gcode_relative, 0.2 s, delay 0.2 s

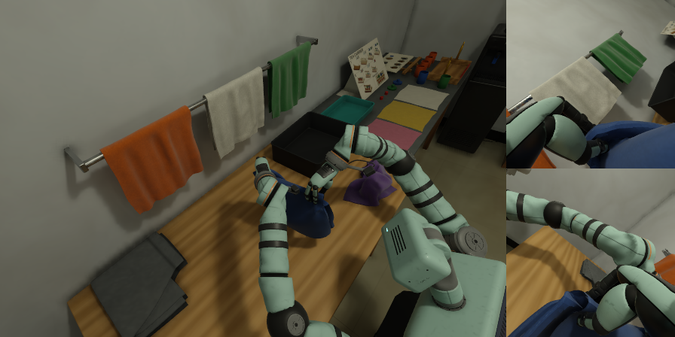R 567 25 1060, 6 16 -99, 34 92 17, 7, tips 8 25 104, 19 41 105, 3 46 108. L 776 28 1063, 51 -34 -79, -66 44 -61, 1, tips 16 -25 105, 18 -39 104, 5 -39 104. Base. Camera 343 467 1644, 54 -50 -68, -74 -67 -9

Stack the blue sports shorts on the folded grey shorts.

T1 G91 G1 X0.0 Y0.0 Z0.0 A0.0 B0.0 C0.0 S0.5
T2 G91 G1 X0.0 Y0.0 Z0.0 A0.0 B0.0 C0.0 S0.0
